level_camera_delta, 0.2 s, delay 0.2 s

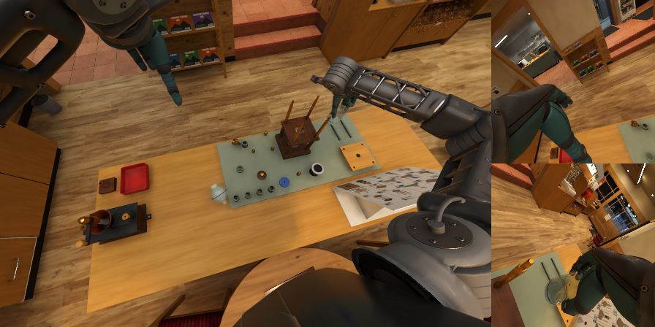R 383 532 458, 19 96 -22, 78 -1 63, 49, tips 14 14 124, 24 79 125, 6 78 125, -10 42 56. L -158 234 280, 0 100 0, 52 0 -86, 96, tips 15 12 123, 21 -106 124, 4 -106 125, -13 -107 122. Head -31 67. Camera 797, 0 92 39, 100 0 0

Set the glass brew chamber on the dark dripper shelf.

R412486491500494500485t501515498i499493499m500493499r500500501 L500500500
